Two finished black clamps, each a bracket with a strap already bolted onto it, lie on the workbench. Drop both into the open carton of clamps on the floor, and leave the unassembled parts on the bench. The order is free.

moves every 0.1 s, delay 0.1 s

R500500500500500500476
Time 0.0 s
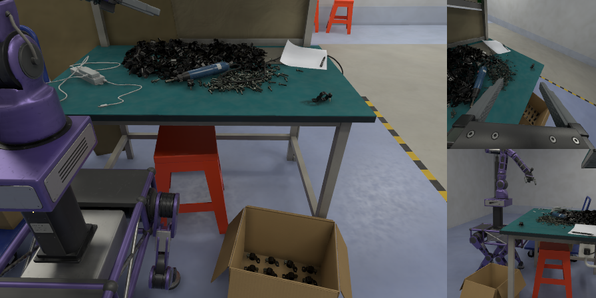C534 R449536488587540527536483408080e391451406

R501505503498499501500
R503514507494496504500
R504522512491494506500
R505528514489492508500
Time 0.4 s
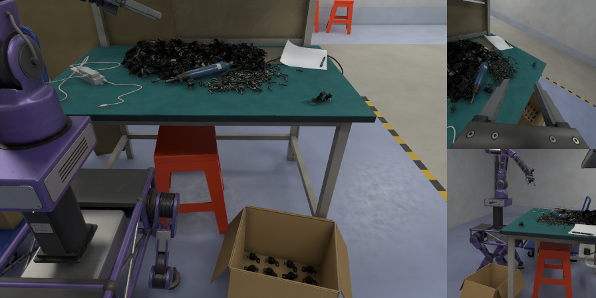C534 R450542490584547528542478412056e392451409

R505532516489490509500
R505532515489489509500
R504532516490488510500
R504532516491488510500
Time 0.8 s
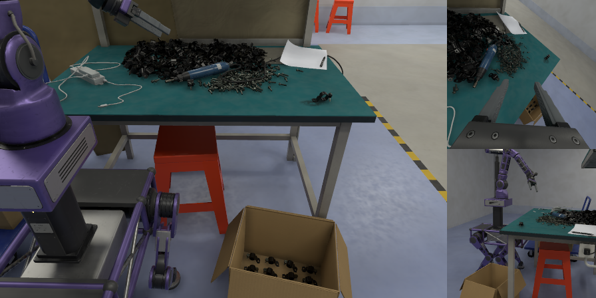C534 R453556498571563531559471425056e395453417

R504531514491487510500
R503530514492486510500
R503529514494486510500
R503529514496485509500
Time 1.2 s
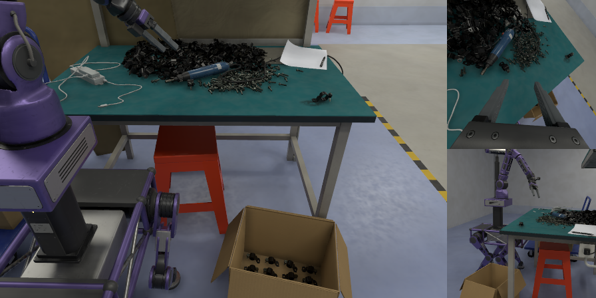C534 R455570504554576536577473442056e399455426

R503526513497485509500
R504525512498484509500
R504523513500484509500
R504521512501484509500
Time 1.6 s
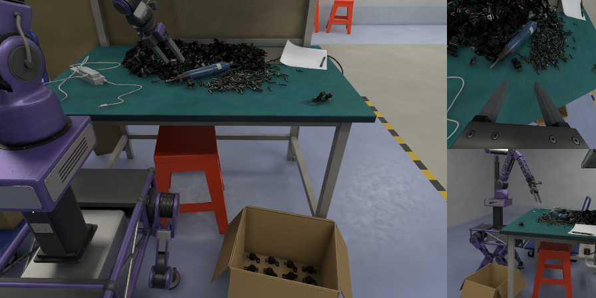C534 R456581509534584544591483463056e407460434

R505518512503484508500e518512516
R506516511505484507500
R506513510507484506500
R508511508508484505500
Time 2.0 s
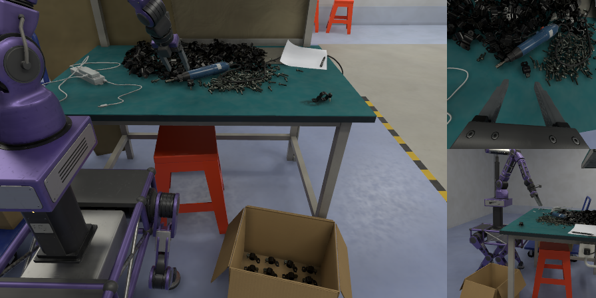C534 R459589514512583555599494486056e416465441

R509508507509485504500
R510505506511487504500
R509503504510489503500
R507501503508492501500
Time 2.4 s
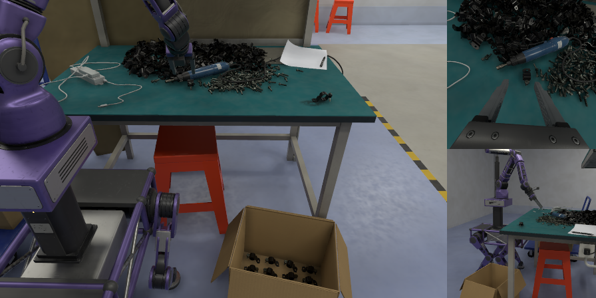C534 R463592516495574567600500506056e426472444

R504500501506495500500
hold
R500500500
hold
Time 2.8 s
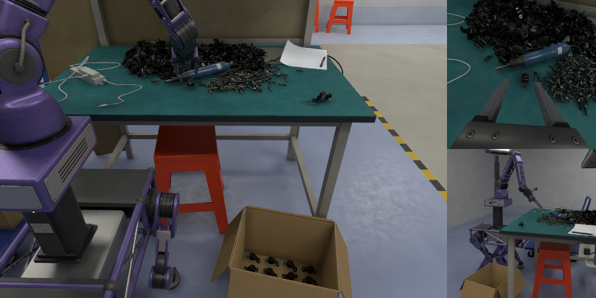C534 R464592517492571570599500511056e429473444

R500500500500500500478
R501504504
R502512509
R503519515
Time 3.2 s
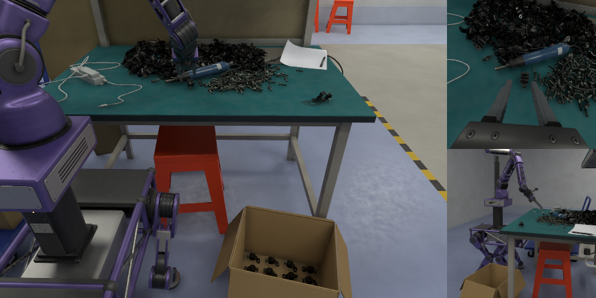C534 R465594519492571570599500511034e430475446

R504523519499501500500
R503523519
R500520518500500500500
R499516515
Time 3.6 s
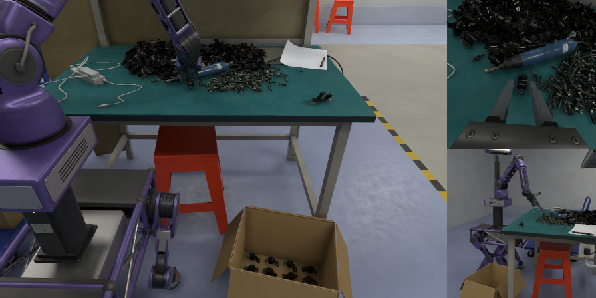C534 R466604527492571570599500511034e434484453

R499512511
R499506507
R500502503
hold
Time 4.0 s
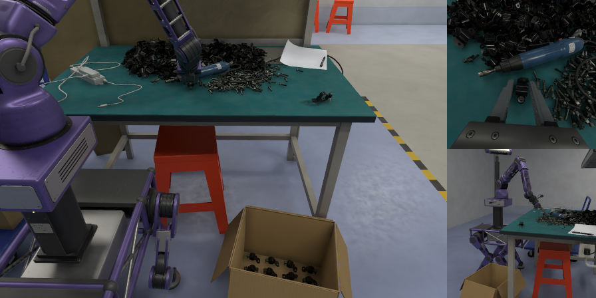C534 R465607530492571570599500511034e434487456

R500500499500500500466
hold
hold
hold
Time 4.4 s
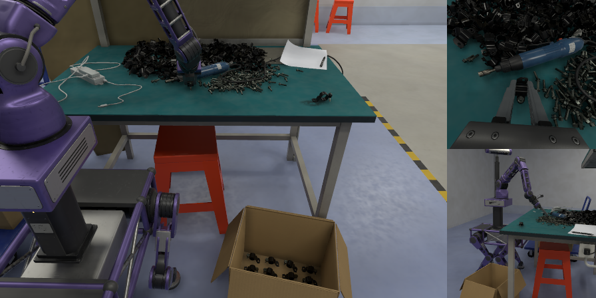C534 R465607530492571570599500511023e434487456

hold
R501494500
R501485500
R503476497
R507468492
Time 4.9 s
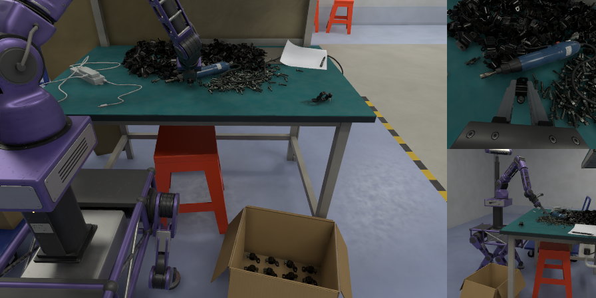C534 R466601530493571570599500511023e433483453

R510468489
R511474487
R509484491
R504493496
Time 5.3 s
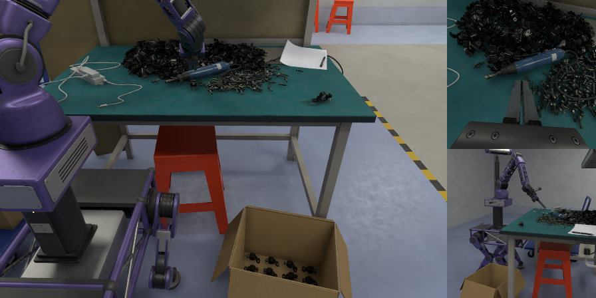C534 R470590525493571570599500511000e430476447

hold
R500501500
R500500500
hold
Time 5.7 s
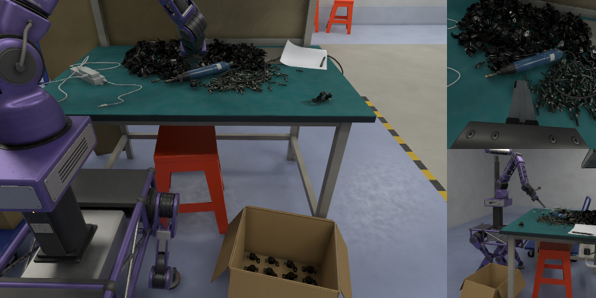C534 R470590524492571570599500511000e430476447

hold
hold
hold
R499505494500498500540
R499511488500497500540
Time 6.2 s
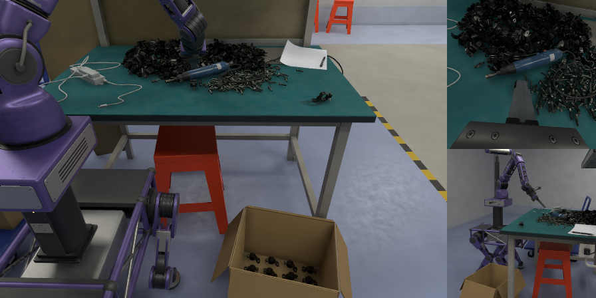C534 R470590524492571570599500511000e431476447

R500513486501497500540
R499511488501496500531
R499506492
R500502497
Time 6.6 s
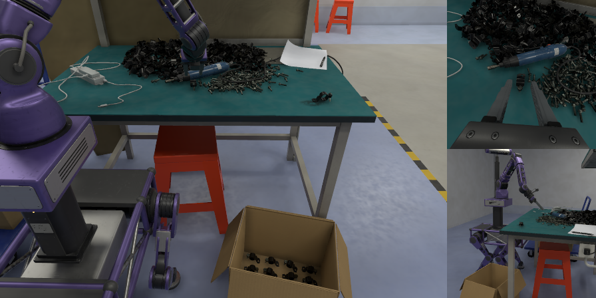C534 R470595519488571570599500516050e434478446

hold
hold
R499508506500500500483
R497517513
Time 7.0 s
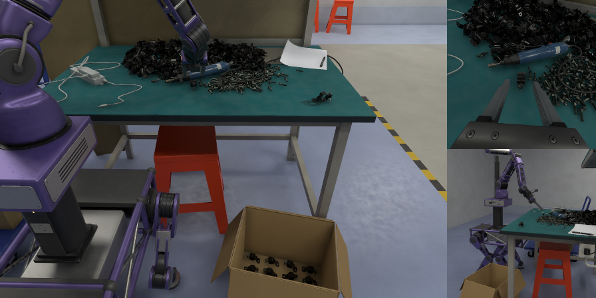C534 R470596519488571570599500517046e434479447

R496521518
R496520518500499500500
R498516515
R498511511
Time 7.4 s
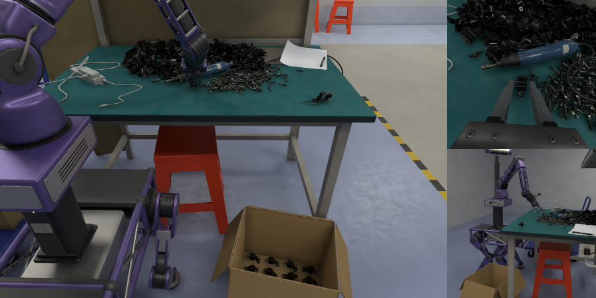C534 R468605527487571570598500518033e437486453

R498505505
hold
R500500500
R501500500500500500467
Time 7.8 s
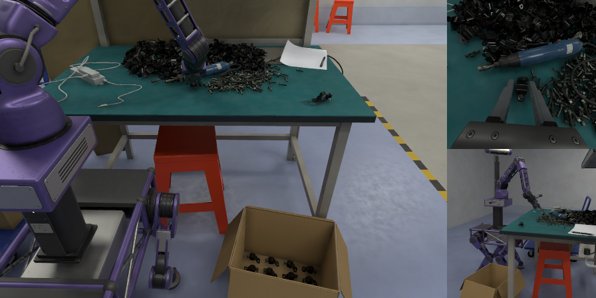C534 R468606528488571570598500517033e437488454

hold
R500500500
hold
R500498500
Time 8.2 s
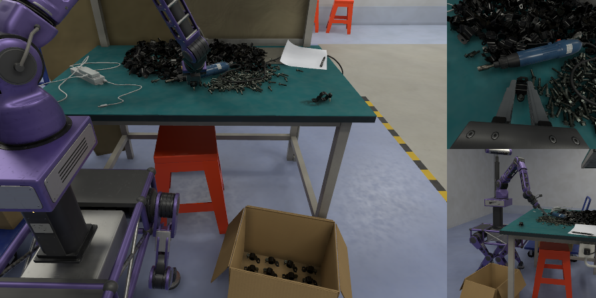C534 R468606528488571570598500517022e437488454

R500491500
R501481499
R505472495
R509467490
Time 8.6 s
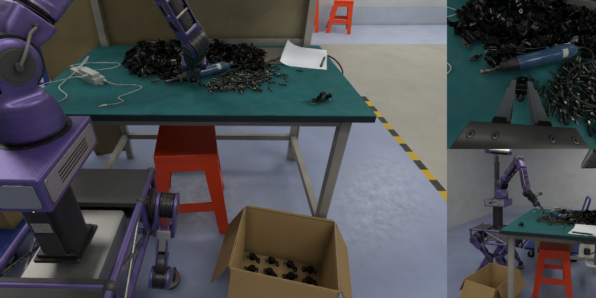C534 R469599527488571570598500517022e435483451

R511470488
R510477488
R507488492
hold
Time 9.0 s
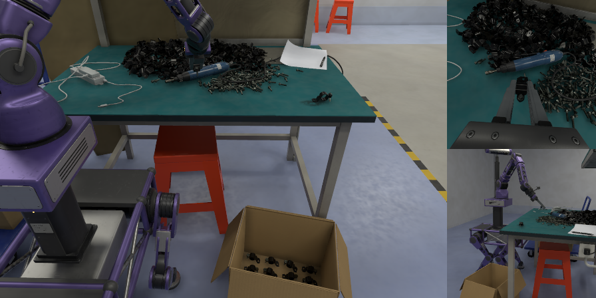C534 R473589522488571570598500517022e432477446

hold
hold
R510500488500504500500
R522500474500507500500
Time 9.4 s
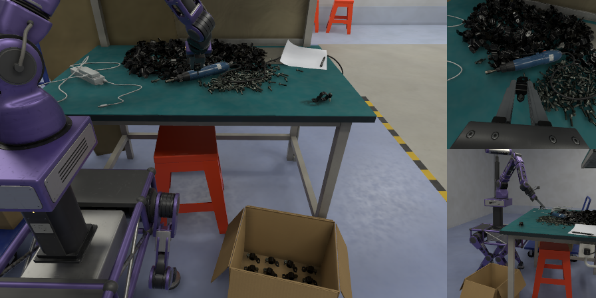C534 R475589520489571570599500515022e433477445

R530499463500509500500
R533500459499511501500
R535500457499512501500
R536500456499512500500
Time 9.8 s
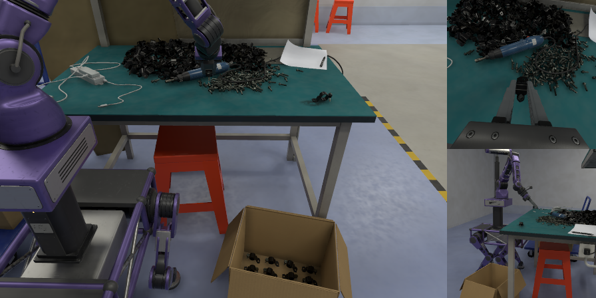C534 R489589503500571570600501499022e437475439

R535500457500511500500
R536500456500511500500
R536501456499512500500
R535501456499512500500
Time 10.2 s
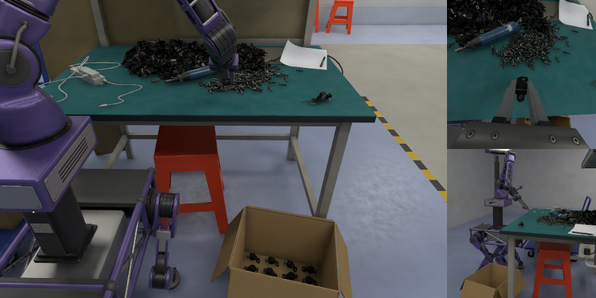C534 R504589483512572569598501482022e441475433

R535503457500512500500
R535506457500512500500
R535511457499512500500
R533516458499511500500
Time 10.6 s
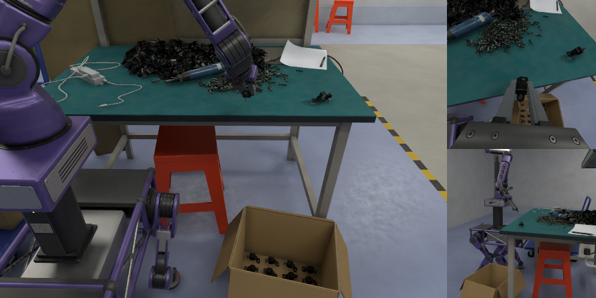C534 R519592463524572565593501464022e448478428

R532522460500511500500
R531528462500512500500
R528534467499512499500
R523539471499512499500
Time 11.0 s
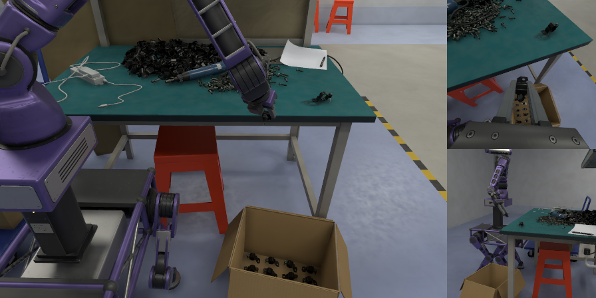C534 R533604447535572560586501449022e459488424

R520545475500512500500
R517548478500512500500
R513551483499512500500
R510552487499512500500e518539501
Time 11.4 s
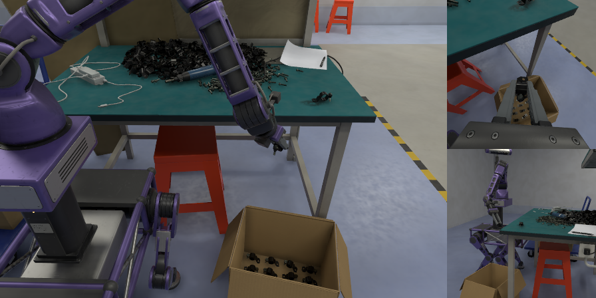C534 R540625437545573552575501434022e469504423

R507554491499512500500e516541502
R505554492499512500500
R504554494499512500500
R504554495500511499500
